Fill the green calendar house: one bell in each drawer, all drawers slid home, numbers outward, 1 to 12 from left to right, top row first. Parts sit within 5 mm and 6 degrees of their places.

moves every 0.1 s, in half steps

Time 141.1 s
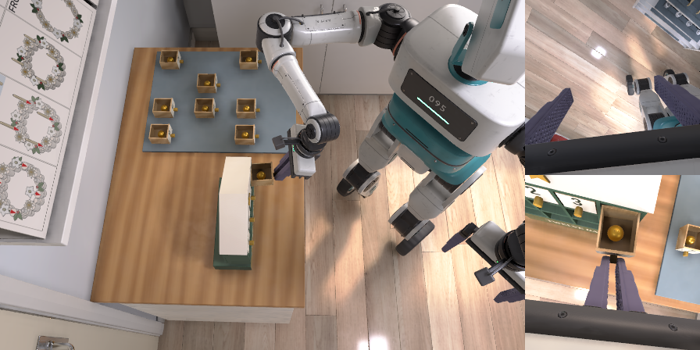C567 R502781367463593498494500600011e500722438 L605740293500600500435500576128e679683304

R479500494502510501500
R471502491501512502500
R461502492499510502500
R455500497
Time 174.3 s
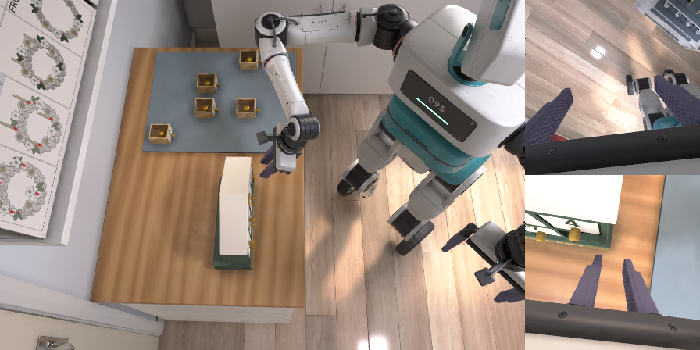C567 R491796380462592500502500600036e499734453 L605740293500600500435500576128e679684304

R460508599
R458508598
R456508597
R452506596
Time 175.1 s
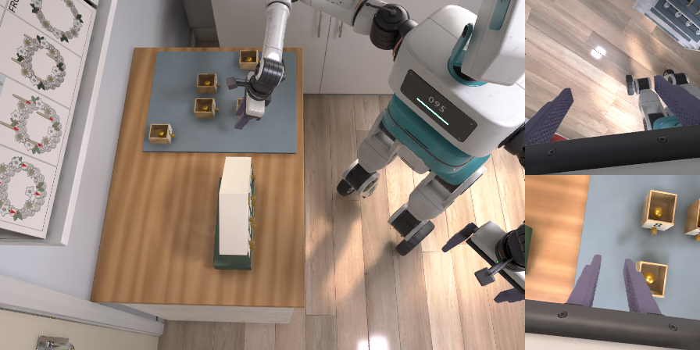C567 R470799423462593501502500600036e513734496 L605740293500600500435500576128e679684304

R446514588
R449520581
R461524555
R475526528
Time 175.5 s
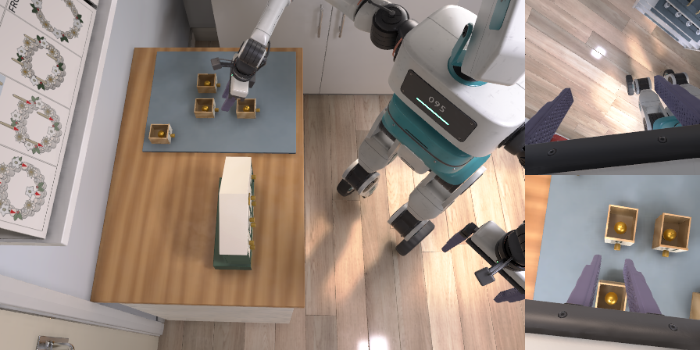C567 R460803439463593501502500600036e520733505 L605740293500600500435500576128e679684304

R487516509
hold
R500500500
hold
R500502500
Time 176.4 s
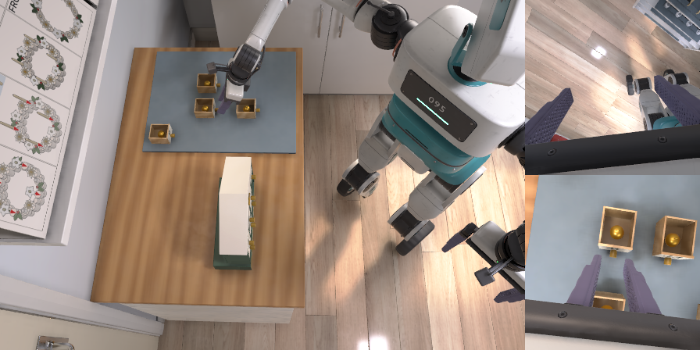C567 R456810441462593501503500600036e519734503 L605740293500600500435500576128e679684304

R485534500500500500500
R489528501
R494516500
hold
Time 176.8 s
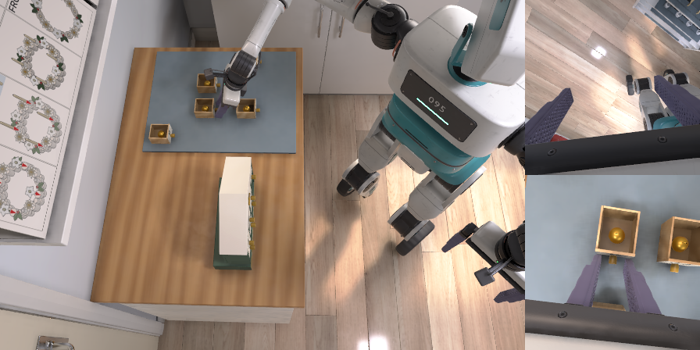C567 R453817441462593501503500600036e517736501 L605740293500600500435500576128e679684304

hold
R502498501500500500464
hold
R500500500
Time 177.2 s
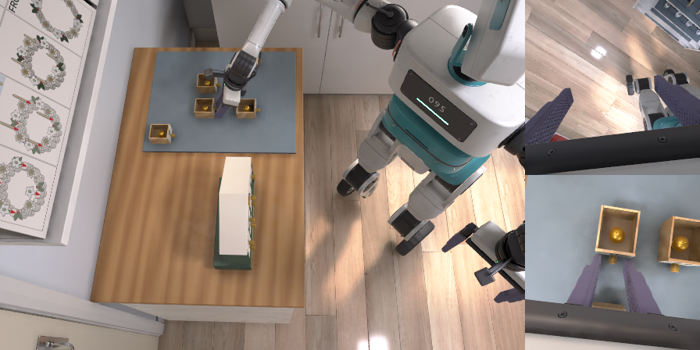C567 R453817441462593501503500600036e517736502 L605740293500600500435500576128e679684304

hold
hold
hold
hold
hold
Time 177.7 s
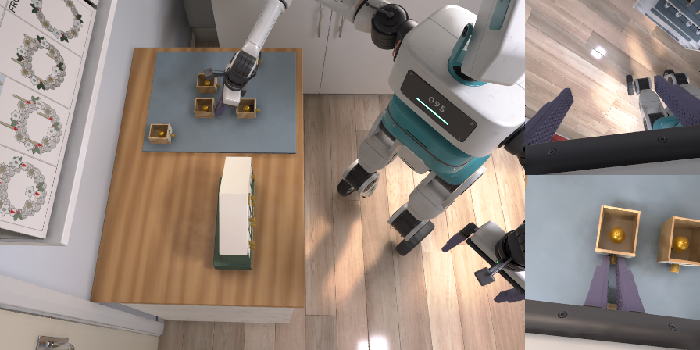C567 R453817441462593501503500600011e517736502 L605740293500600500435500576128e679684304

R500482500
R501460498
R506438493
R514428488
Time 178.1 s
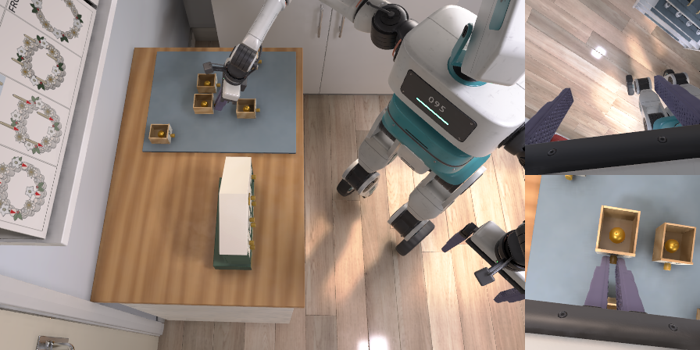C567 R454807440462593501503500600011e518734503 L605740293500600500435500576128e679684304

R532444470
R550466450500498500500
R563480437500496500500
R570488433e476496470 Le502500501
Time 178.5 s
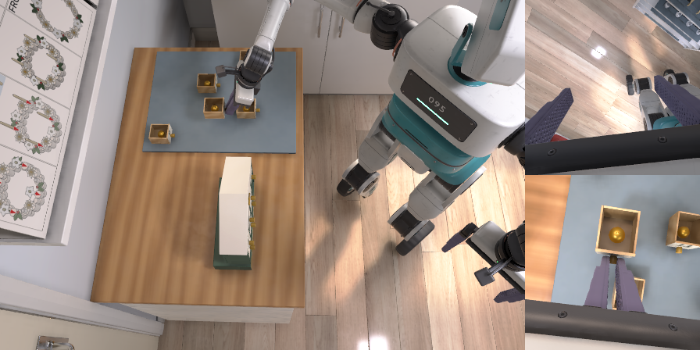C567 R466800429462592500501500600011e516734500 L605740293500600500435500576128e678684304

R571494431501498498500e470494462
R568494433
R570494433501496498500
R571494431500496500500
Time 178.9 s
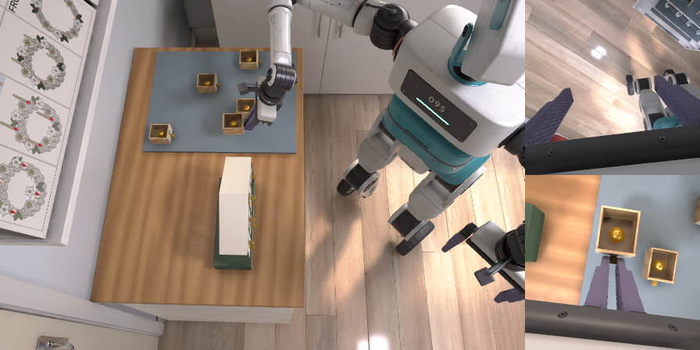C567 R482798414462593500499500600011e509734490 L605740293500600500435500576128e679684304

R569494429
R566494428500498500500
R562492427501496498500e469498416
R560492424501496498500e473496408
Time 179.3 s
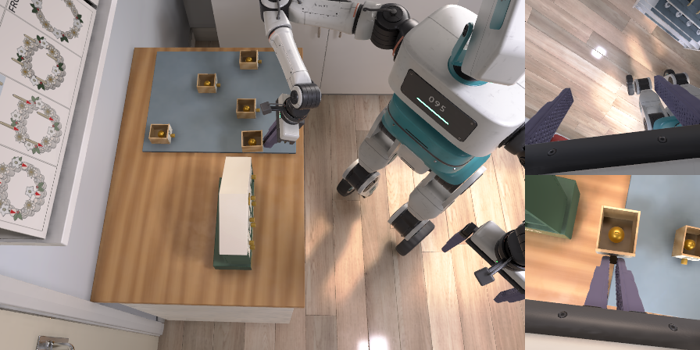C567 R496796397462593500497499600011e502734473 L605740293500600500435500576128e679683304

R559494422498496499500e479496402 Le499500502
R554494418
R546492416500498500500
R539492413500498500500
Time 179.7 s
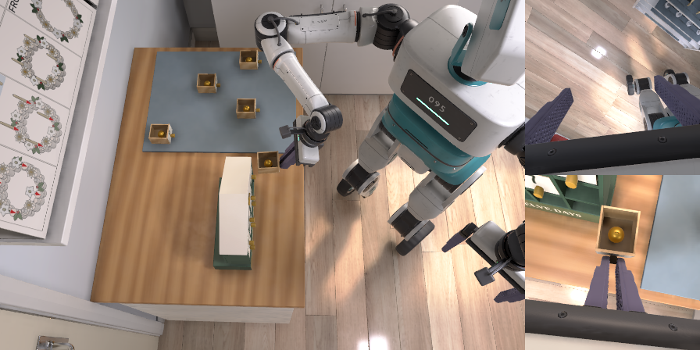C567 R507795379462593499496499600011e499734450 L605740293500600500435500576128e678683304

R521492416498496499500
R505494428
R487496454
R475498478
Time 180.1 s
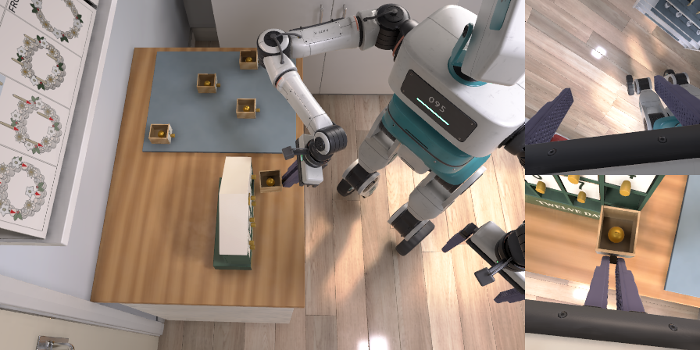C567 R508794367463593499494499600011e500733435 L605740292500600500435500576128e679683304

R481500494
R492500500
hold
hold
R493500502
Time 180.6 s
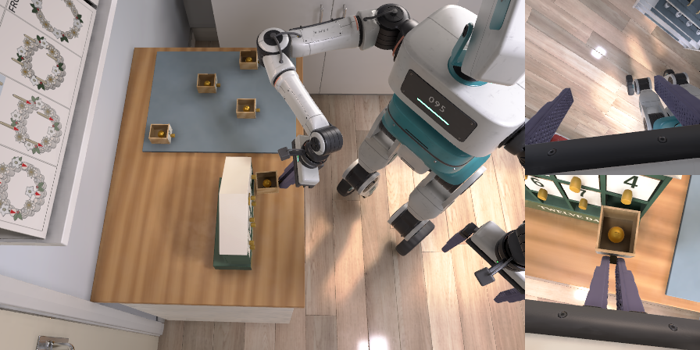C567 R505794366463593498494500600011e500733436 L605740293500600500435500576128e679683304

R486500504
R484498506
R484498506
R484500499500506500500
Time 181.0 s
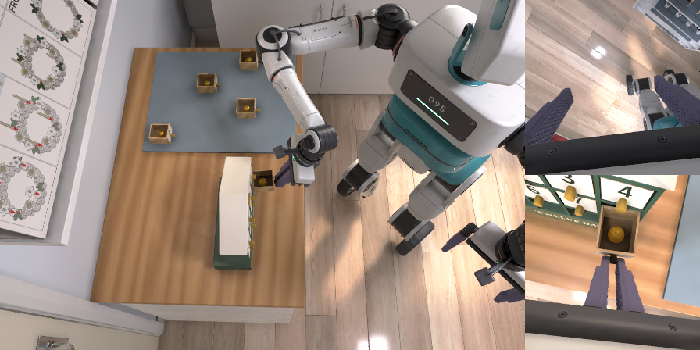C567 R502794367463593498494500600011e500733438 L605740293500600500435500576128e679683304

R479500494502510501500
R469502493501512502500
R461502492499510502500
R455502497
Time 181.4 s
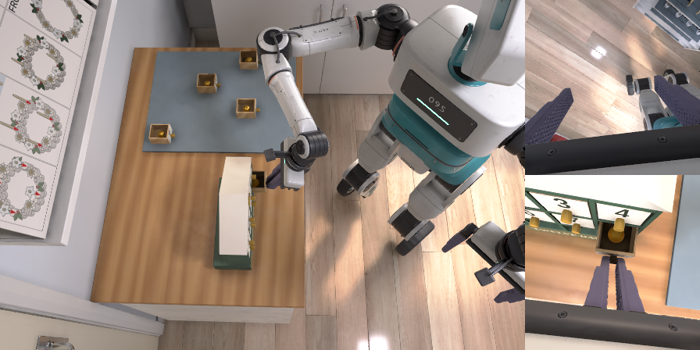C567 R496794365462593501502499600011e500733436 L605740293500600500435500576128e679683304

R454500501
R464500502
R477500501500500500511
R487500500
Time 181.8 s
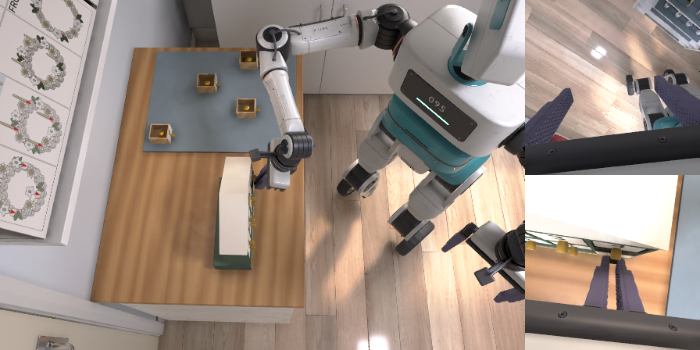C567 R488794365462593501502499600011e500733438 L605740293500600500435500576128e679683304

hold
hold
hold
hold
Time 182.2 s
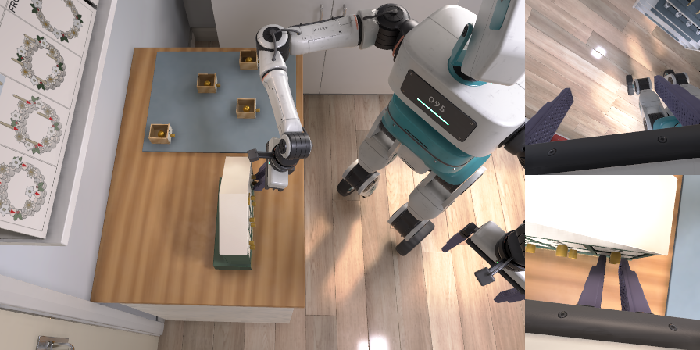C567 R487794365462593501502499600022e500733438 L605740293500600500435500576128e679683304

hold
hold
R521500500
R541500502
R548500512
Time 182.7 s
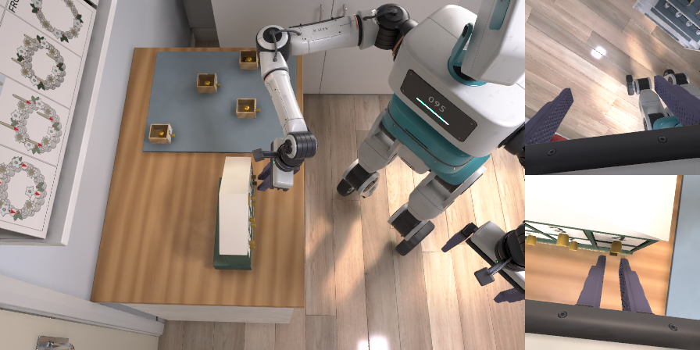C567 R492794366462593501502499600022e500733438 L605740293500600500435500576128e679683304

R541502529
R512504556
R483506578500502500514
R458508585
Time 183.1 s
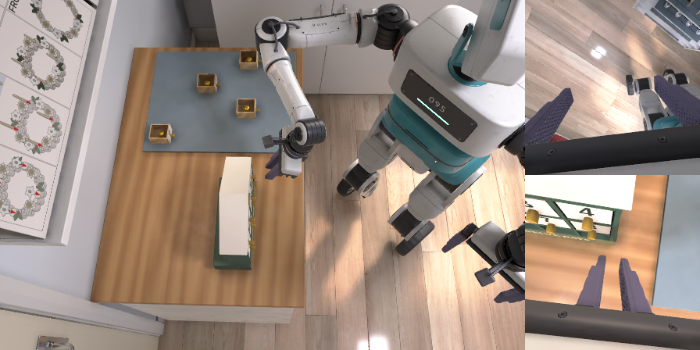C567 R495795377462592501503500600022e499734448 L605740293500600500435500576128e679683304

R442510583501500498500
R429510575
R422508566
R416506558
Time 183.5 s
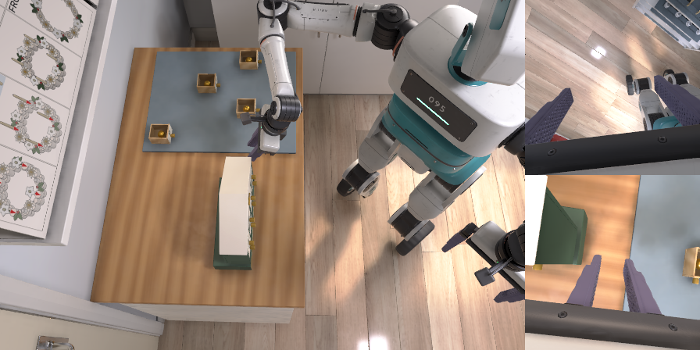C567 R482797392462593501503500600036e500734468 L605740293500600500435500576128e679683304

R411506553
R406506547
R404508542
R403508538
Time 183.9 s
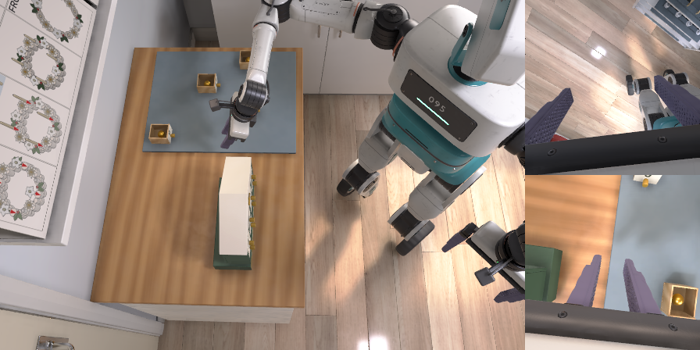C567 R459798404463593501503500600036e503735476 L605740293500600500435500576128e679683304

R404506536
R404506534
R402506533
R405512532e495498482
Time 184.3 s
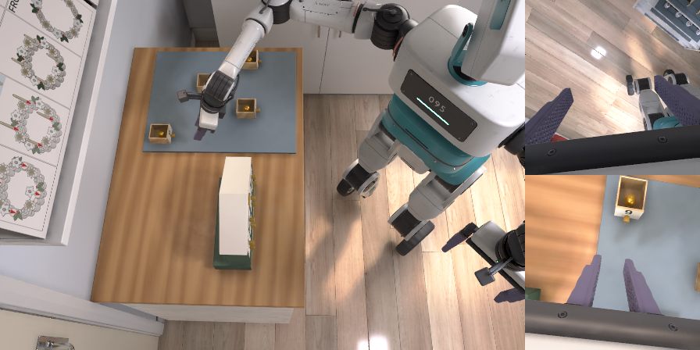C567 R441800411463593501503500600036e502735475 L605740293500600500435500576128e679683304

R414518528
R437522516
R465526506
R485516500
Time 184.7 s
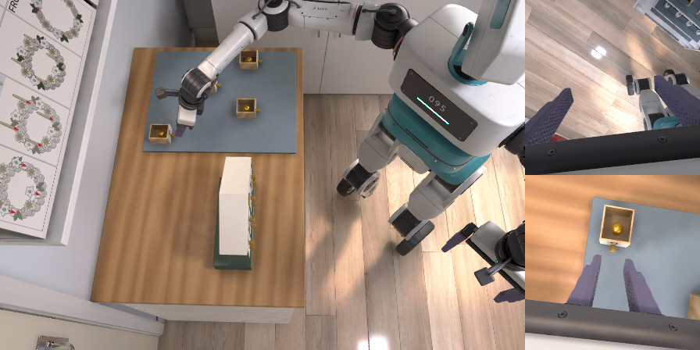C567 R424805417463593501503500600036e501736470 L605740293500600500435500576128e679683304

hold
hold
R500500500
R498504499
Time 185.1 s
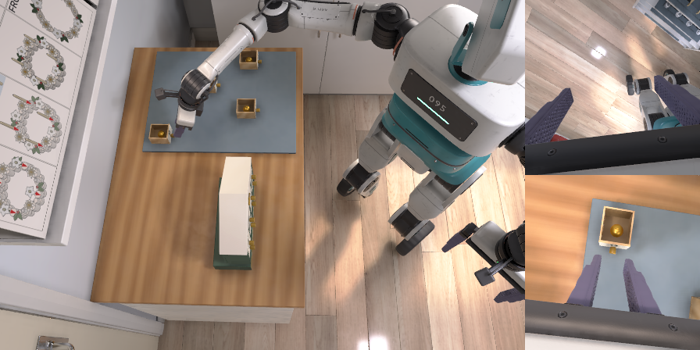C567 R423805417462593501503500600036e501737470 L605740293500600500435500576128e679683304

R494516498500502500500
R488528498
R484538499
R483540501
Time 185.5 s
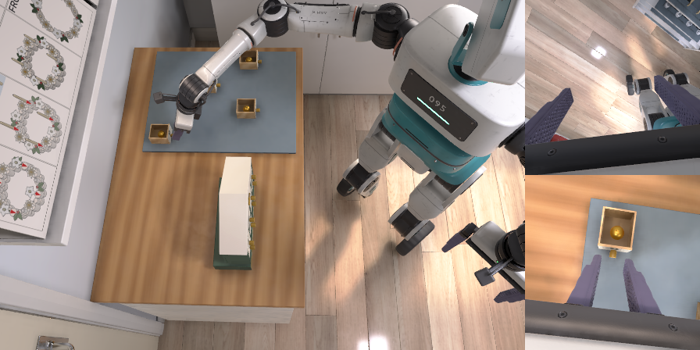C567 R421811417463593502504500600036e500739467 L605740293500600500435500576128e679683304

R487536500
R489528501
R494514500
R498504499
